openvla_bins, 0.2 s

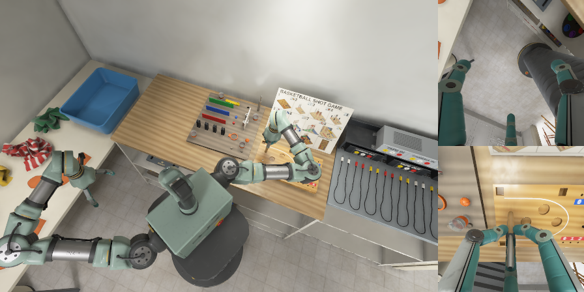R 282 -15 1317, 0 49 87, 62 68 -38, 10, tips 0 -14 146, 11 6 146, -11 6 146. L -524 170 992, 0 49 87, 71 -62 34, 142, tips 0 82 147, 71 -41 147, -71 -41 147. Base. Camera 1277, 0 -49 -87

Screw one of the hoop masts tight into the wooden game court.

128 128 128 128 169 202 0 128 128 128 128 128 128 128 128 128 128 128 128 128 128 128 255 128 128 128 128 128 128 128 128 128 128 128 128
